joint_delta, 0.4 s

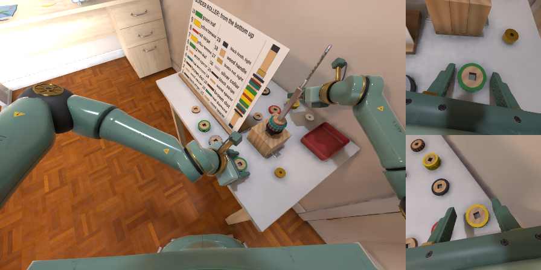R joints 36 46 -11 98 -156 73 -12, 648 -397 760, 70 9 -71, 13 -99 0, 62. L joints 94 11 -114 116 38 -50 -104, 393 -130 718, 21 -68 -71, -95 -30 0, 62. Torso joints 168. Base. Camera 217 -3 1184, 53 -2 -85, -5 -100 0

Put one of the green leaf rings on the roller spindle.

R500500500500500500500500 L495500498495494504498460
